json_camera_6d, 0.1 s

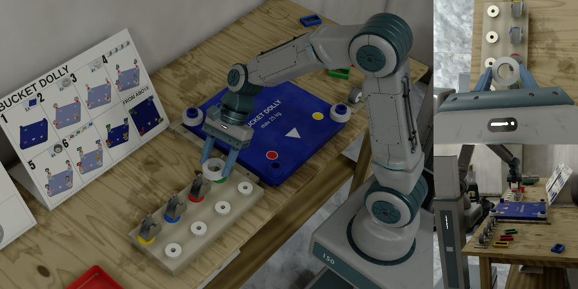R -4 52 1440, -32 90 31, -81 -43 41, 54. Base. Camera 1200, 1 -69 -72
{"arm": {"position": [-0.004, 0.052, 1.440], "rotation": [-0.495, 0.120, -0.860, -0.809, -0.426, 0.406], "gripper": 0.054}, "base": [0.000, 0.000, 0.000]}

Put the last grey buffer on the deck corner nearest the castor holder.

{"arm": {"position": [0.053, 0.036, 1.458], "rotation": [-0.402, 0.163, -0.901, -0.878, -0.346, 0.329], "gripper": 0.043}, "base": [0.000, 0.000, 0.000]}
